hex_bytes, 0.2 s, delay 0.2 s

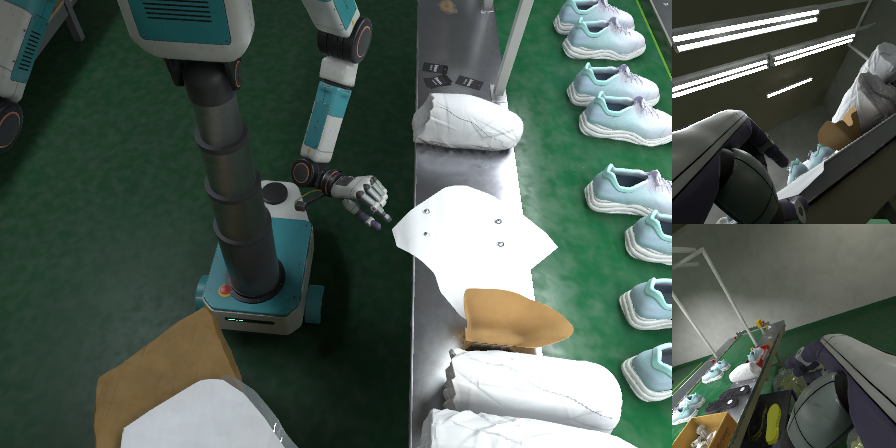R -422 430 309, 85 46 -27, -28 -4 -96, 93, tips 15 -10 122, 21 103 119, 4 105 123, -13 105 119, -28 101 98. L 101 917 699, 69 44 -57, -34 90 27, 18, tips 15 -22 122, 15 -73 123, 7 -36 87, -9 -31 79, -18 -33 70. Camera 919, 0 80 60, 100 0 0

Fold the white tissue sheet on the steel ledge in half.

8008008008008008000008008008008008008008008008008008008008008008007C97A98C4800800800CD4800800800800800800800800800800800800800800800
